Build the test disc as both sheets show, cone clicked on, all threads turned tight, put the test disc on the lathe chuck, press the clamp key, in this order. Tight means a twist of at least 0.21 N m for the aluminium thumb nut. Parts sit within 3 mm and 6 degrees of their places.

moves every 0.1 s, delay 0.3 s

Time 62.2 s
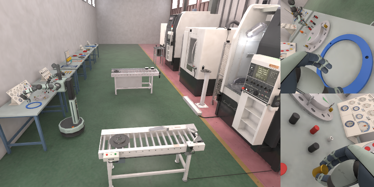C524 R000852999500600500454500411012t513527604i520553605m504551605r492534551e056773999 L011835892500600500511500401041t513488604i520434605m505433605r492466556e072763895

R522492443500472500500
R523497442500472500500t501518493r500501499
R523499442500473500500e482492477
R523499442500473500500e480494474
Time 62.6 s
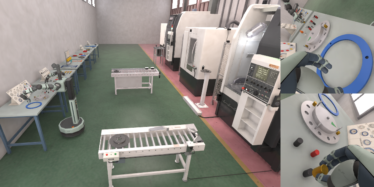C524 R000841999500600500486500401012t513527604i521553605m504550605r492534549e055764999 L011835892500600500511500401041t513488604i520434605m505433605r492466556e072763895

R523499442500472500500
R522500443499472500500r500501499
R520502447499473500500
R518506455500473500500
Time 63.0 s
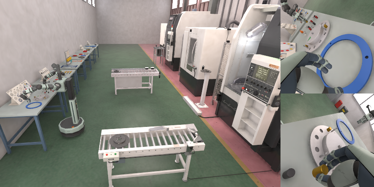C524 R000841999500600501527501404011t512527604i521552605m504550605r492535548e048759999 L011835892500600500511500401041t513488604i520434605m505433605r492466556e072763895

R513516470500477500500
R507524485500483500500
R502522495499491500500
R501515500499497500500
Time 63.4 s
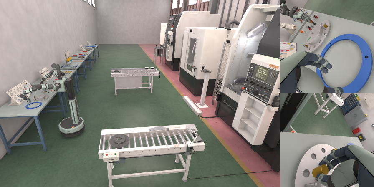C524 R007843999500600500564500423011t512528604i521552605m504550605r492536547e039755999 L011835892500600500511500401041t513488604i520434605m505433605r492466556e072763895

R501507502
hold
hold
hold
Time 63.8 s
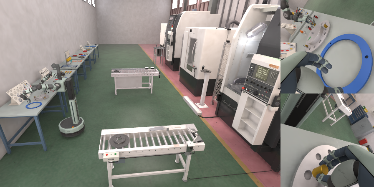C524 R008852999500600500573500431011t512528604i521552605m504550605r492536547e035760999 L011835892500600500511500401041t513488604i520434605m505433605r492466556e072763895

R501500501
hold
R501501502
R501504502
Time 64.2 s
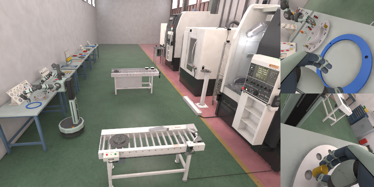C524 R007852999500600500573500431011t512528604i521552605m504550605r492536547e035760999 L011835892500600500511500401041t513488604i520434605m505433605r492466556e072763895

R501508502
R501511502
R501511502
R501510501
